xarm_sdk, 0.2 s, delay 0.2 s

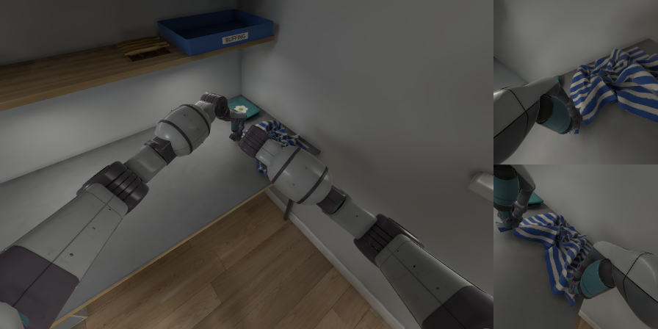R 721 -88 861, 1 0 -100, 75 -66 1, 0, tips 23 47 155, 30 59 154, 10 61 155. L 915 42 862, 0 -1 -100, -84 54 -1, 0, tips 18 -51 154, 29 -58 153, 3 -60 154. Base. Head 0 49. Camera 163 0 1492, 66 0 -75, 0 -100 0
right.set_servo_cartesian([721.1, -87.5, 860.9, 179.4, -0.3, 48.7])
right.set_gripper_position(0)
right.move_thumb(23.1, 47.4, 154.8)
right.move_index(30.3, 58.6, 153.6)
right.move_middle(10.4, 61.1, 154.9)
left.set_servo_cartesian([915.2, 41.8, 862.1, -179.7, -0.5, -123.0])
left.set_gripper_position(0)
left.move_thumb(17.7, -50.6, 153.7)
left.move_index(29.4, -58.2, 153.4)
left.move_middle(3.3, -60.4, 154.2)
base.move(0.0, 0.0, 0.0)
head.move(0.0, 48.7)

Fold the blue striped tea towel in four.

right.set_servo_cartesian([720.1, -86.4, 861.8, 179.4, -0.2, 48.7])
right.set_gripper_position(2)
right.move_thumb(27.1, 91.0, 134.0)
right.move_index(28.0, 35.6, 141.9)
right.move_middle(6.6, 47.5, 147.0)
left.set_servo_cartesian([914.7, 41.9, 861.3, -179.7, -0.5, -123.0])
left.move_thumb(26.2, -91.3, 133.8)
left.move_index(28.3, -35.2, 141.8)
left.move_middle(6.7, -49.4, 147.9)
base.move(0.0, -0.1, 0.0)
head.move(0.0, 48.6)
